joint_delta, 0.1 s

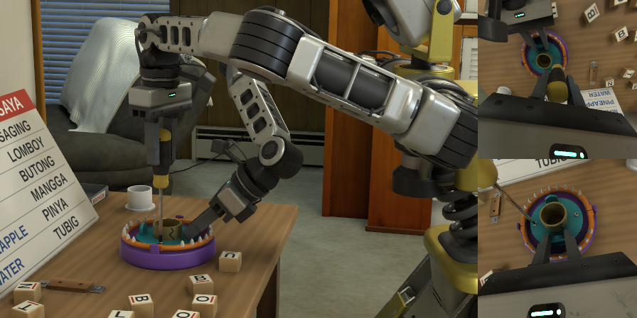R joints 102 3 -118 116 -130 90 132, 429 -11 51, 72 -15 -67, -20 -98 0, 26. L joints 116 12 -106 75 117 -87 24, 482 25 195, 1 0 -100, 57 82 0, 32. Torso joints 310. Base. Camera 366 1322 522, -1 -97 -25, -100 1 1

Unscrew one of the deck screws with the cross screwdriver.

R500500502499503497498490 L521490461495538520765490 T499 B500500500
